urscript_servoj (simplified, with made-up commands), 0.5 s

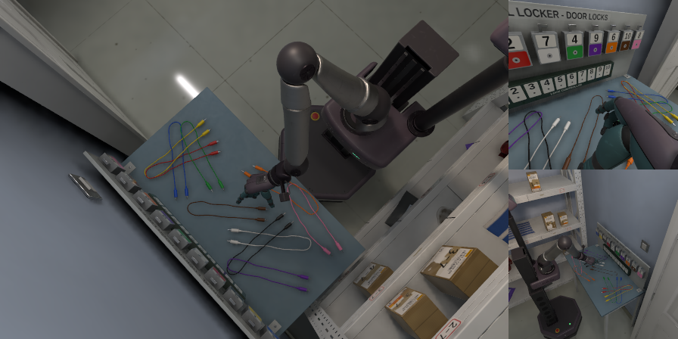R joints 48 45 48 132 36 -45 -4, 508 -29 150, 39 34 -86, 66 -75 0, 71, tips 15 -12 123, 15 105 124, 6 43 74, -10 40 66, -21 39 59. Torso joints 746. Base. Camera 570 37 1497, -10 -11 -99, -74 68 0
servoj([0.8336, 0.7867, 0.8377, 2.3021, 0.6221, -0.7801, -0.0644])
rq_move(66)
set_thumb([0.015, -0.012, 0.123])
set_index([0.015, 0.105, 0.124])
set_middle([0.006, 0.043, 0.074])
set_ring([-0.010, 0.040, 0.066])
set_little([-0.021, 0.039, 0.059])
set_torso([0.746])
set_base([0.000, 0.000, 0.0000])

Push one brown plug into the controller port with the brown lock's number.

servoj([1.0216, 0.8978, 0.8335, 2.2215, 0.1808, -0.4543, -0.1855])
rq_move(159)
set_thumb([0.015, 0.010, 0.114])
set_index([0.016, 0.075, 0.108])
set_base([0.000, 0.000, -0.0002])
